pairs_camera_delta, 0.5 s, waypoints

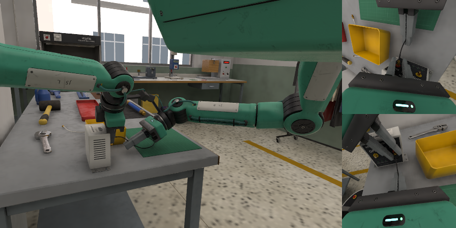R -139 99 719, -81 53 -25, -42 -21 88, 1. L -188 69 683, -24 75 62, 35 66 -66, 18. Base. Camera 296, 5 -97 -23

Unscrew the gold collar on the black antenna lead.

R: position x=+0 y=+0 z=+0 rotation rx=+0.1 ry=+0.0 rz=+0.0 grip=-1 | L: position x=-3 y=-1 z=+5 rotation rx=-35.3 ry=+2.2 rz=-16.6 | base forward=+0 left=+0 turn_left=+0.0
